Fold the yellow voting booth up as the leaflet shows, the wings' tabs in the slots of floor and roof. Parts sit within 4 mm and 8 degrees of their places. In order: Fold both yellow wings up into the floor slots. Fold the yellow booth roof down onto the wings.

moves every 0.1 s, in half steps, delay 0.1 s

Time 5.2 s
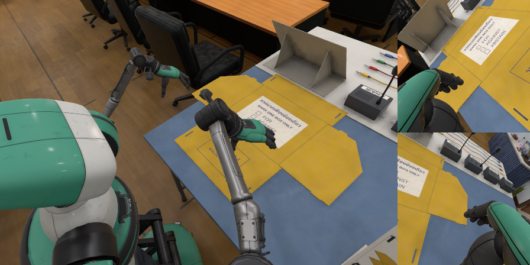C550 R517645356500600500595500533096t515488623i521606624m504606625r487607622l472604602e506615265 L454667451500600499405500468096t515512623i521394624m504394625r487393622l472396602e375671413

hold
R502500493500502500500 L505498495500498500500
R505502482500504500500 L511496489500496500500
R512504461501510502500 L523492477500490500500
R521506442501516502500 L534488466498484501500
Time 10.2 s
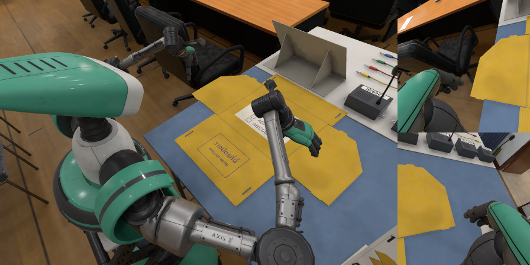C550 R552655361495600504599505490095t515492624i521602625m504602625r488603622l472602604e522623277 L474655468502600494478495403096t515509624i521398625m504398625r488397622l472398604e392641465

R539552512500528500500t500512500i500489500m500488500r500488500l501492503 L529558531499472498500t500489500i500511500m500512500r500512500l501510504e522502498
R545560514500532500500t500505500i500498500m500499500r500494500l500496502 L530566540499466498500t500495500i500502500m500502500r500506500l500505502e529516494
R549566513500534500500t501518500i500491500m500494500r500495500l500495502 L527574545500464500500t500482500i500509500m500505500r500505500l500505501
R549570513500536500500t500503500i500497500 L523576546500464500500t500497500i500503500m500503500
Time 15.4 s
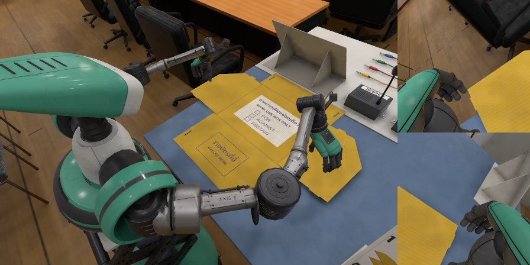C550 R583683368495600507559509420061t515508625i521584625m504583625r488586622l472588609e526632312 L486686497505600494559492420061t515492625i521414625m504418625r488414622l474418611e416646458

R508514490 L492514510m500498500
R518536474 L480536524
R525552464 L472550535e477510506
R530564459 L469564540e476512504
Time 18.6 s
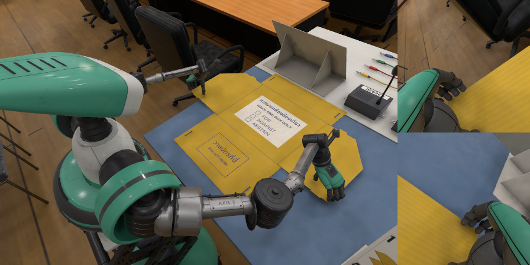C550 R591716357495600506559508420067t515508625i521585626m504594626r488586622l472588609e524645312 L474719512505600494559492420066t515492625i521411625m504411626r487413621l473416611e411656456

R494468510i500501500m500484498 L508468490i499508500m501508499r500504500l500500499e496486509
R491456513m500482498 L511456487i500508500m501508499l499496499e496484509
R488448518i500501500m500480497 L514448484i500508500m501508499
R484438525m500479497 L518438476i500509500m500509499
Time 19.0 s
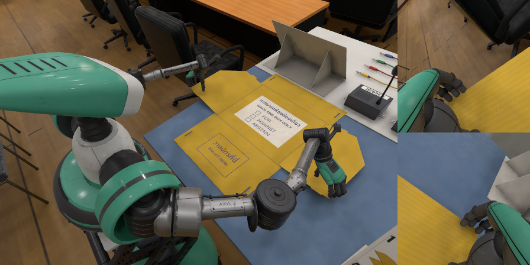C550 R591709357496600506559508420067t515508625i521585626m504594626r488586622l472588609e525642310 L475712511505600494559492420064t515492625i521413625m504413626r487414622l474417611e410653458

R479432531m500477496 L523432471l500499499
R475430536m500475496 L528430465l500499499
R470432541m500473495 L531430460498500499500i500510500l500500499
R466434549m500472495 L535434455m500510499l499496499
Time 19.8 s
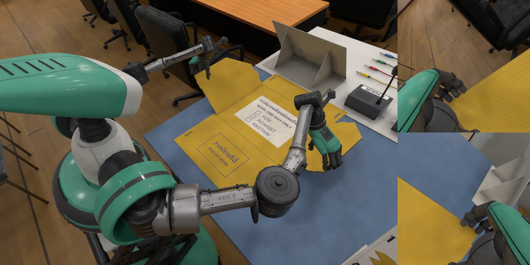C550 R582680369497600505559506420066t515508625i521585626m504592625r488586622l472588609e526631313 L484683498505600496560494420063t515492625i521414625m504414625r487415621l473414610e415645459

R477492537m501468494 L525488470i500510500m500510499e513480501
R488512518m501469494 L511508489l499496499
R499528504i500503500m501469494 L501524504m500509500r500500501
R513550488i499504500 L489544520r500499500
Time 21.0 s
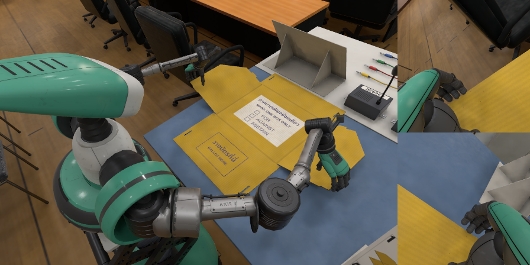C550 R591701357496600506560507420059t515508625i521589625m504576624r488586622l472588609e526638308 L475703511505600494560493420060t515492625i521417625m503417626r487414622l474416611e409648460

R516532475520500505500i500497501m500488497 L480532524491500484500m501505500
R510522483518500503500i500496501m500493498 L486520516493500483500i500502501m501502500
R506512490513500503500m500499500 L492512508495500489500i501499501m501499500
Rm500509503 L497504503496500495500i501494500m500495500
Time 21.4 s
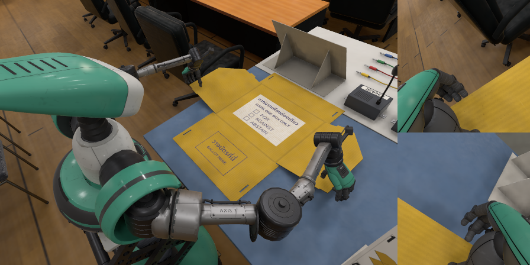C550 R594707353493598516560517422050t515508625i521586626m504561620r488586622l472588609e525640303 L471709516514598489558483420054t515492625i520422626m504422625r487414622l474416611e404650461

Rm500513504 Li501493499m500493500l499496499
Rm500518504 Ll499500500
Rm500517503
R498502501m500512501 Ll500500499
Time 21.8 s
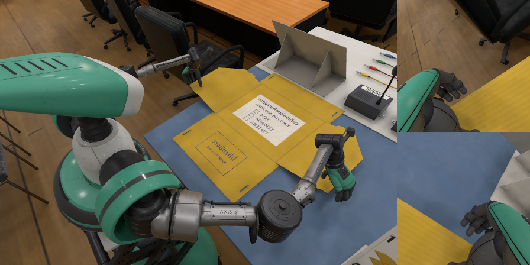C550 R594707353492598518560519422058t515508625i521585626m504576625r488586622l472588609e525640302 L471710516515598488558481420061t515492625i521415625m504416625r487414622l473417611e403650461

R495512505504500501500 L499510498499500496500m500499500l499494498
R491524513506500500500 L503520497496500495500
R490528515507500502500 L503526497496500493500l499494498
R488528518507500502500 L505524495496500495500
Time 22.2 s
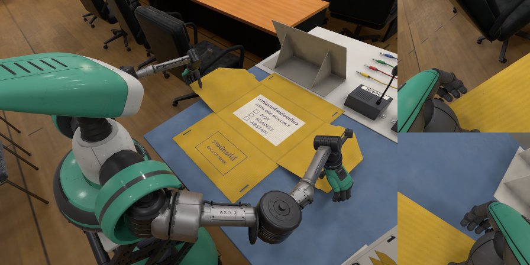C550 R593710355492597521560522423062t515508625i521585626m504585625r488586622l472588609e525641302 L472712515518597487557479421062t515492625i521415625m504415625r487414622l473416611e402651461

R488518518 L508518490497500497500l500500499
R488508516t500502500i500499500m500497500r500497500l500497500 L513508486t500497500i500503500m500503500r500503500l499496499
R492498508t500505500i500496500m500495500r500495500l500495500 L508496490t500495500i500506500m500505500r500505500l499498499
R497488503m500495500r500495500 L503486495r500505500l499497498
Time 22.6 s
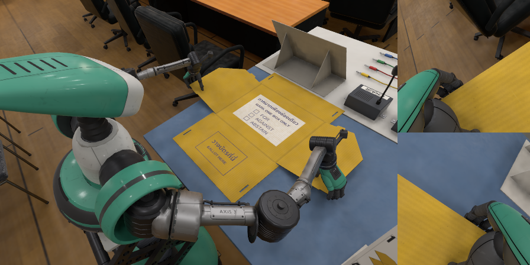C550 R591713358491597523559524423061t515509625i521585626m504584625r488585622l472586609e525643303 L474715513520597485557476421060t515491625i521416625m504416625r488416622l474416611e403652460

R499476502t500504500i500496500m500495500r500495500l500496500 L499476498t500496500i500505500m500505500r500505500l499499499
R497468503t500504500i500496500m500495500r500495500l500496500 L501470498t500496500i500505500m500505500r500505500l499497498
R495462505i500495500m500495500r500495500l500496500 L505464495t500496500i500505500m500505500r500505500l499497498
R494460508t500504500i500495500m500495500r500495500l500496500 L506460492t500496500i500505500m500505500r500505500l499492498
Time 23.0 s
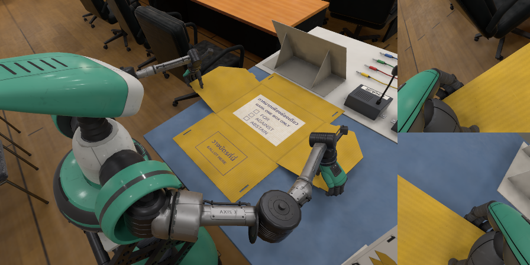C550 R590709359491597523559524423051t515513625i521580626m504578625r488579622l472581609e525641302 L474711513520597485557476421049t515486625i521422625m504421625r488421622l473418611e402651461

R492458510t500504500i500494500m500495500r500495500l500501500 L507458488t500496500i500499500m500505500r500505500
R491456513t500504500i500494500m500495500r500495500l500501500 L510456485502500501500t500496500m500505500r500505500
R488456516t500505500i500499500m500495500r500495500 L512456484t500496500m500505500r500505500
R485456521498500501500t500505500m500495500r500495500 L516456481t500496500m500505500r500505500e505482505
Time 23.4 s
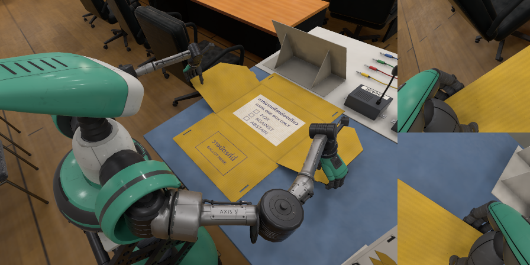C550 R589700361491597523559524423040t515518625i521574626m504572625r488573622l472580609e526638302 L475702510520597486557477421041t515481625i521423625m504428625r488427622l472411609e402649462

R482454526t500505500m500495500r500495500 L518456476t500496500m500505500r500500499
R479454529t500505500m500495500r500495500 L519456472t500496500m500505500r500499500
R477454531499500498500t500505500m500495500r500500499 L523456469t499496500m500501500
R475458532t500505500m500500499r500501500 L524458466501500502500t499496500
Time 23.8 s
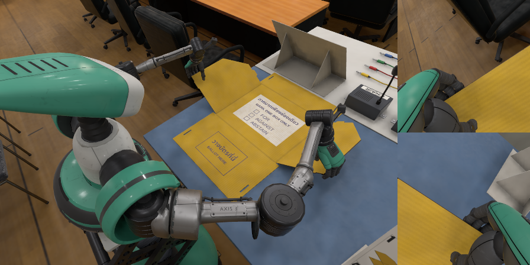C550 R585690366492597523559523423032t515524625i521575626m504566626r488568622l472580609e526635303 L480692505519597486557478421034t516476625i521422625m504432626r487429621l472410609e404646462

R475460536t500505500m500501500 L525460464t500496500m500500499
R473464537t500505500 L527464463t500496500
R471464539498500501500t500505500 L527466463500500500500t500496500
R469466540t500505500m500498499 L531466460502500499500t500496500m500502499
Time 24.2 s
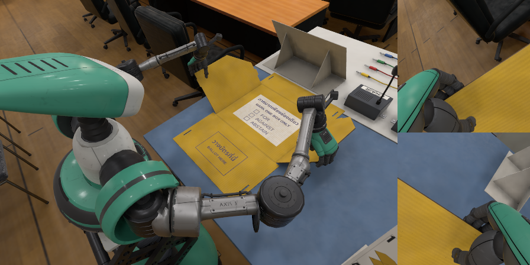C550 R580682373492597522559522423027t515530625i521575626m504569626r487570622l472580609e527632307 L485684498519597487557478421031t515472625i521422625m504429626r487428622l472410609e408644462

R470470541t500505500 L530470459t500496500m500502499
R470474541499500498500t500505500 L532474458t500497500m500501500
R468478542t500505500 L534478457t500496500m500501500
R467482544t500505500m500498500 L535482455t500496500e532488489
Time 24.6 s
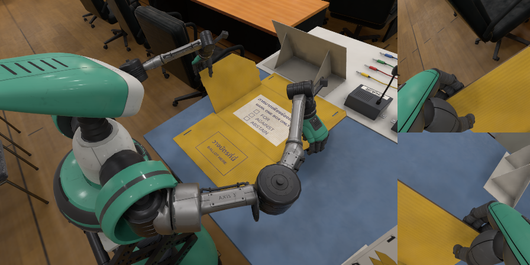C550 R573676382493598521560521423021t515536625i521575626m504569626r487570622l472580609e526630313 L491678490519598488557479420027t515467625i521422625m504428626r487428622l472410609e414643460

R465484547t500505500 L535486453t500496500e530482490
R465488547t500505500 L533488456t500496500e531478492
R467492544t500504498i500496499m500496499r500498499e491486536 L532494458t500496500e529480492
R470496541t501514494i500489498m500493498r500497499e493486533 L531496460t500496500e526480491
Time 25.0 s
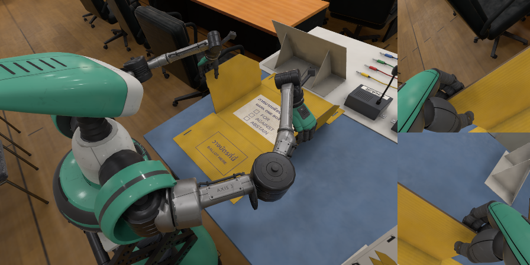C550 R567672390493598521560521423016t515541625i521575626m504570626r487570622l472580609e525628320 L497675481518598488557479420023t515463625i521422625m504428626r487428622l472410609e420639458

R475494536t503525487i500483496m500490496r500496499l500499500e491484529 L527496463500500500500t500496500e523478492
R477496531t504530482i500482495m501488495r500495499l500498500e493484527 L524496466t500496500e521478492
R480496526t503523486e494486522 L520498474t501488495i500508499m500506498r500502499e517482493
R484496519i499486496r500496499 L514498482t503476488i500515498m500510497r500504499l500501500e513488494
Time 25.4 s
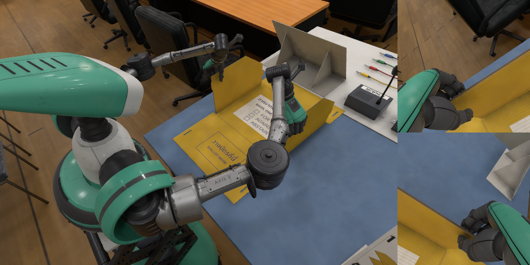C550 R561672398493598521560521423000t516552620i521566624m504567625r487567621l472579609e523625327 L503674473518598488557480420018t515458625i521423625m504428626r487428622l472410609e425635457

R491498511m500489496l501498500 L508498490t504468481i499520496m500513496r500505499e505496496
Rt503523486 Lt503477485l500502500e502498499
Lt503480487m501512496r500504499l500502501
Lt503479487i500514496l500503501
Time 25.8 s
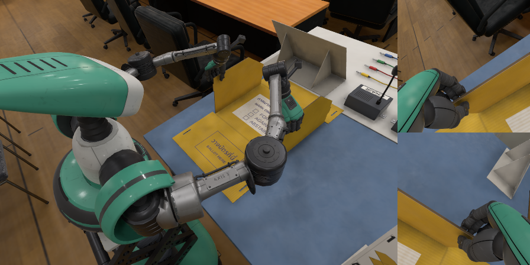C550 R559672400493598521560521423000t516551621i520566624m504566625r487566621l473577609e523624329 L505674471518598488557480420000t516446619i520431624m504431625r487431621l472412609e427634456

L498498501
R499504498502500499500 L495504505501498498500m500512496l501500500
R496510495503500497500 L489508507501498496500l500499500e484498511
R489508489505500495500 L481506499504500493500e470490519
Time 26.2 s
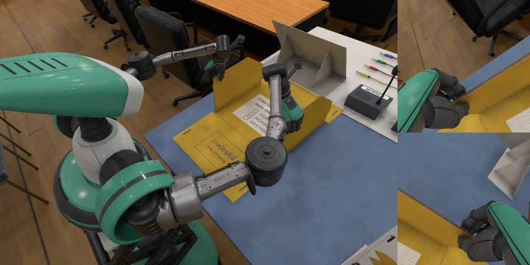C550 R560672400494597521560521423000t516551621i520566624m504566625r487566621l473577609e523624329 L504675472519598489557480420000t516446620i521432624m504432625r487432621l473413610e426634456

R476506482506500492500 L473504485506500490500l500499500e459488524
R462504473509500489500e515492442 L463504471509500487500e445490526
R451508464513502486500e514490432 L452504461510500485500e437500526
R440510454516502483500 L442508454511500480500e428508526
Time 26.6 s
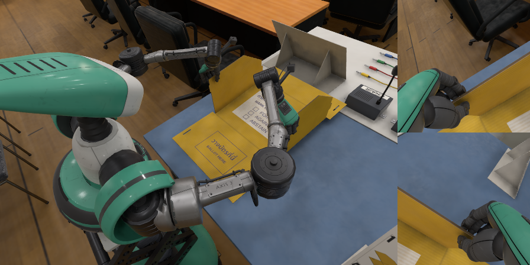C550 R555671396502596527562520424000t516551621i521566624m504566625r487566621l473577609e525624321 L498674469527596495555481419000t517446620i521432624m504432625r487432621l473413610e418631461

R432516450516500481500 L436512449513498478500
R430522449516500483500 L433518446513500480500
R430528451515500486500 L434524448512500482500
R433536452511500489500 L436532449508500485500
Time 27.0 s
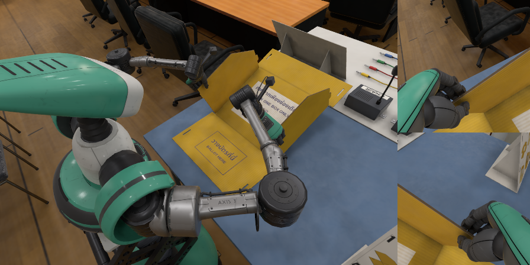C550 R542672386517591539565519427000t516551621i521565624m504566625r487566621l473577609e527625305 L486675459542591506552482417000t517446620i521432624m504432625r487432621l473413610e403633465

R435542453508500492500 L439536450507500488500
R438548455506500492500 L441542452506500490500e457514501
R443554458506500492500 L442548456506500490500e462514498
R445558459509500493500 L447554457506500490500e465524495
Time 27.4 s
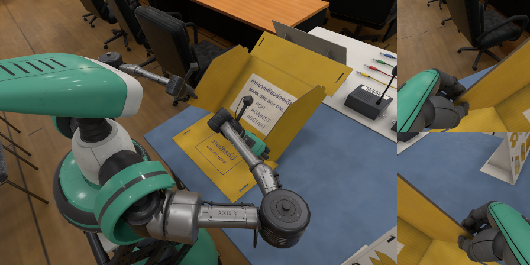C550 R529679377526585545567517428000t516551621i521565624m504566625r487566621l473577609e526628296 L473681450551585513550483415000t516447620i521432624m504432625r487432621l473413610e392637466

R448562462509500493500e496516486 L449558458506500490500e463554487
R453568465508500492500e500504500 L452564461506500490500e459578478
R456572467508500492500e501500512 L456568467506500490500e452586470
R461574471508500492500e502502524 L460570469506500490500e451578464
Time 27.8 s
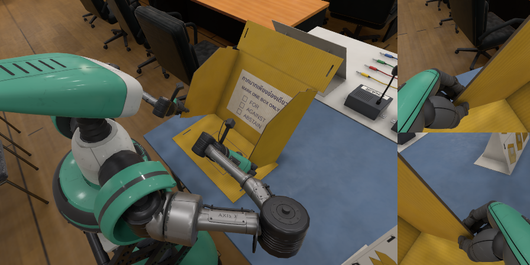C550 R519690369533580550569516429000t515551621i521565624m504566625r487566621l473577609e526631294 L462692442557580518549484414000t515447620i521432624m504432625r487432621l473413610e384646464

R466574474506500492500e502514529 L465572470508500490500e450570460
R471572477507500494500e499530525 L470570475508500490500e452560459
R476566482507498494500 L476564480506500492500e454550461
R484552488505498495500t505524485r501496499l500499500 L484548486502500493500e464536468
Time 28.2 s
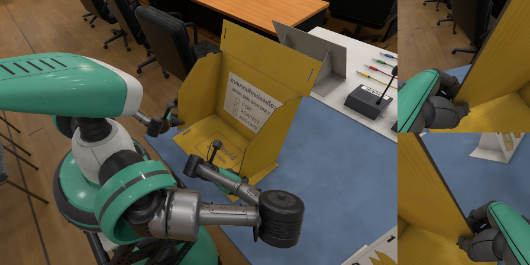C550 R512704364539574555569516430000t515551621i521565624m504566625r487566621l473577609e526634299 L456706437563574523548485414000t515447620i521433624m504432625r487432621l473413610e374661456

R490538492503500497500 L489534491501502496500t505478487m501512496e473524476
R492530494502500499500 L492526494501502498500e481516482
R495524495 L494522493501500498500t506477486e486512485
R497516497501500502500 L496514495e491508490
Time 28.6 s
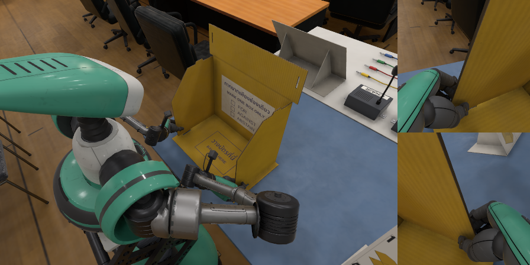C550 R510710363541571557570515430000t515551621i521565624m504566625r488565621l473576609e526640302 L454713435566571524548486413000t515447620i521433624m504432626r487433621l473413610e368667451

hold
hold
hold
R501502498t506524485i500486496l500499500 L499500502
R503502497 L497500505e489498497
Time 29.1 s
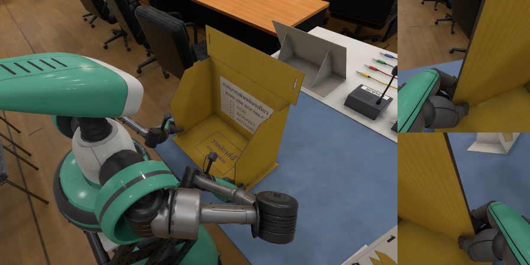C550 R510712362542571557570515430000t515551621i521565624m504566625r488566621l473576609e525641302 L453714435566571525548486413000t515447620i521433624m505432626r487433621l473413610e367668449

Lm500513495
hold
R500504500
hold
Lt507476486
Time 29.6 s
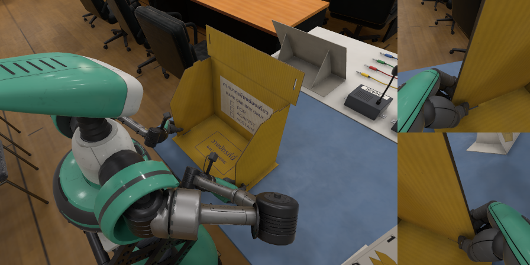C550 R510712362541571557570515430000t516551621i522565624m504566625r488566621l473575609e525640302 L453714436566571525548486413000t515447620i521433624m505432626r487433621l473413610e366668449

R502502499
R501502498 L501500498e494506493
R501506498 L501502498e493510489
R499508498 L501506498e491510490
R500510500 L499508498e491508490
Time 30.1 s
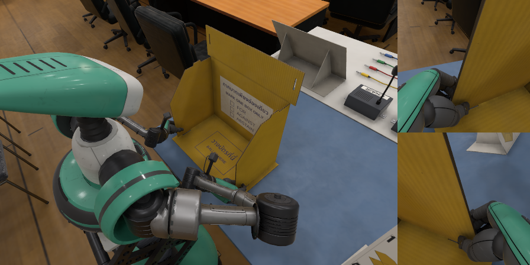C550 R511712361541571557570515430000t516551621i522565624m504566625r488566621l473575609e525640301 L453714435566571525548486413000t516447621i521433624m505432626r487433621l473413610e365669448

R500510500t507524485l500499500 L499508498e491506490
R499512498 L499510498e491508490
R499512498 L500510500e491508490
R500512500 L499510498e491508490
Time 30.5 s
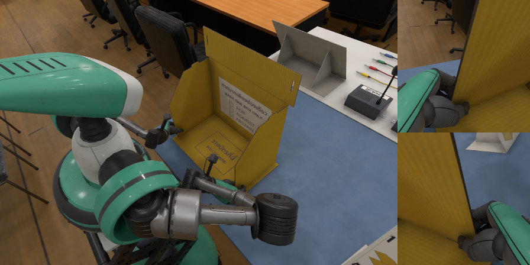C550 R510713361541571557570515430000t516551621i522565624m504566625r488566621l473574609e525641301 L453715435566571525548486413000t516447621i521433624m505432626r487433621l473413610e364671445

R500512500t506525485i498487496m500490497l500498500 L500510500e491506490
R500512500 L500510500
hold
R501504502 L502502499t506476484m500513494
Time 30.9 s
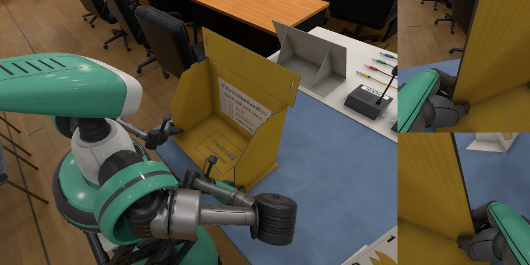C550 R510714361542570557570515430000t517551621i521565624m504566625r488565621l472573609e525642302 L453716435567570525548486413000t517447621i522433624m505432626r487433621l473413610e362672443

R502498501l500498500 L502496501e495504495
R503492503 L502490501e492506492
R503488503 L502486501e494504493
R502490501m500489496l500498500 L502488501e497500497
